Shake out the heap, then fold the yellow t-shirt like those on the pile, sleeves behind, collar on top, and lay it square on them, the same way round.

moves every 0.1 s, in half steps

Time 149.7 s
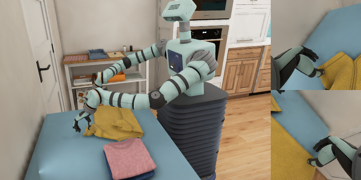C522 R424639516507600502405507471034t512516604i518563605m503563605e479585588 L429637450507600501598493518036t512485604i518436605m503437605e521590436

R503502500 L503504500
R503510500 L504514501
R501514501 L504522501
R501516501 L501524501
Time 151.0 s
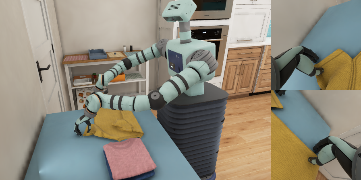C522 R425643516506600502405506471024t513522604i517560605m503557605e479587588 L428643450507600501598493518028t513480604i518438605m503442605e521591438

R508502503t500504500i500494500m500495500 Lt500496500i500504500m500505500
R508502503t500504500i500494500m500495500 Lt500496500i500505500m500505500
R508502503t500504500i500493500m500495500 Lt500496500m500505500
R508502503t500504500i500493500m500495500 Lt500496500i500505500m500505500
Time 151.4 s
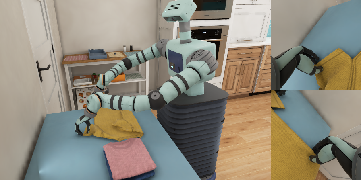C522 R426643517506600502405506471014t513527605i517556606m503551605e480587589 L428643450507600501598493518019t513476604i518441605m503448605e521591438

Rt500504500i500493499m500495500 Lt500496500i500505500m500505500
R506502503t500505500i500492499m500494500 L506502500t500496500i500506500m500505500
R508502503t500505500i500493500m500494500 Lt500495500i500506500m500505500
Rt500505500i500495500m500494500 Lt500495500i500506500m500505500
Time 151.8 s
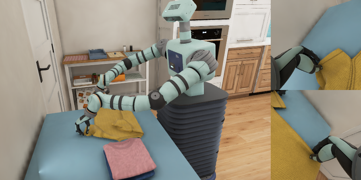C522 R427643517506600502405507471002t513531605i517548606m503545606e480587590 L429643450507600501598493518009t513471605i518446606m503454606e521591438

Rt500506499i500494499m500494499 Lt500495500i500507500m500506500
Rt500507500i500493499m500494499 Lt500495500i500507500m500506500
Rt500503500i500493499 Lt500495500i500508499m500505499
Rt500503499i500493498m501498499 Lt500494500i500508499m500504499
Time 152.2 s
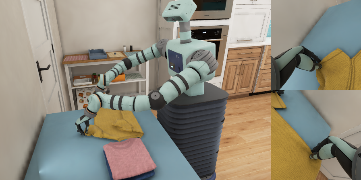C522 R428643517507600502405507470000t513531606i518545606m503542607e480587590 L429643450507600501598493518000t513468605i518453606m503459606e521591438

Rt501513496m501494497 Lt500493499i500507499
Rt502525491i498488495m501491495 Lt500497499i499507498
Rt503534485i497482491m501487493 Lt500490497m501505498
Rt504536483i499480490 Lt501479492i498513495m501508496
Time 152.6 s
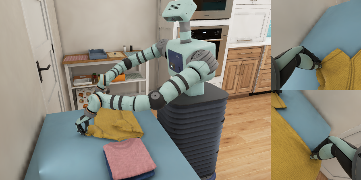C522 R428643517507600502405507471000t512532606i517543606m503541607e480587590 L429643450507600501598493518000t513467606i518456606m503460607e521591438

Rm502487493 L503502500t503469486i498519491m502511493
Lt504467484i497521490m502512493
Li497521489
R501502501 L503498500
R503498503499500504500 L506486500499498504500
